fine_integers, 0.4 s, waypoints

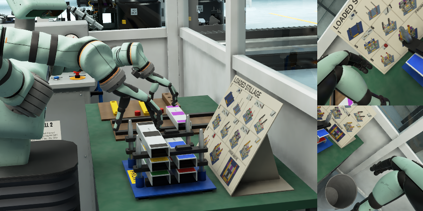R 335 -446 280, -1 0 -100, 100 0 -1, 81, tips 13 -10 103, 18 89 104, 3 90 105. L 487 83 188, 0 1 -100, -100 -1 0, 64, tips 13 -1 104, 18 -77 105, 3 -78 106. Base. Camera 197 -1641 648, 15 95 -26, 99 -17 -3
33458,-44597,27957,-22155,-22167,38,8060,1261,-1036,10329,1783,8899,10428,339,8963,10528,48749,8284,18778,-22247,22128,158,6402,1280,-88,10447,1764,-7743,10549,337,-7757,10560,0,0,0

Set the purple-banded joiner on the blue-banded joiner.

33444,-44551,27968,-22165,-22172,52,8060,1258,-1031,10331,1785,8896,10429,337,8960,10529,53555,21840,14796,-22249,22068,146,6435,1289,-9,10441,1765,-7722,10551,340,-7765,10560,1,14,0
